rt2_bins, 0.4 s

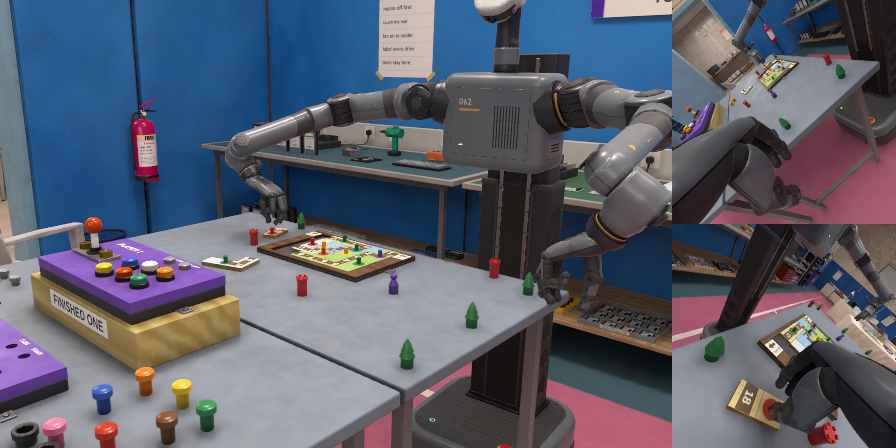R 331 -585 55, -1 5 -100, -14 99 5, 19, tips 17 29 124, 25 65 124, 6 65 125, -13 41 66. L 592 397 120, 0 -1 -100, 17 99 -1, 34, tips 17 -21 123, 26 -72 125, 6 -72 125, -13 -40 66. Base. Camera 1618 741 511, -74 -62 -25, -64 77 0

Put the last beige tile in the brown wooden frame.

0 134 129 116 128 128 128 205 128 128 128 128 128 128 128 128 128 128 128 128 128 128 128 128 128 128 162 128 128 128 128 128 128 128 128 128 128 128 128 128 128 128
